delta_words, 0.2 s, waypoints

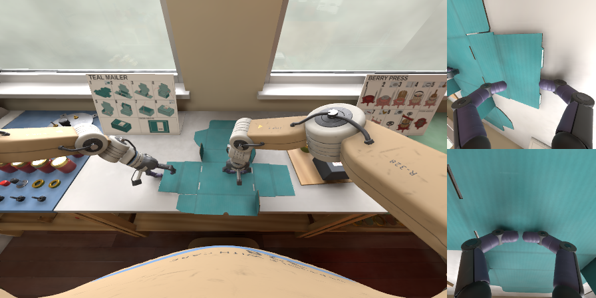R 58 606 338, 1 98 19, -100 1 3, 5, tips 0 -13 124, 0 9 125. L -240 582 316, 47 88 9, -88 46 8, 51, tips 0 36 131, 0 -31 131. Base. Head 0 52. Camera 1402, 0 79 62, 100 0 0

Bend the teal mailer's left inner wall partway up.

R down 9 near 3 tipaway 0 open 12t500495506i500507506 L right 2 up 22 away 1 tipnear 3 cw 1 tipright 16 close 16t500492498i500500500 B500500500 E501500
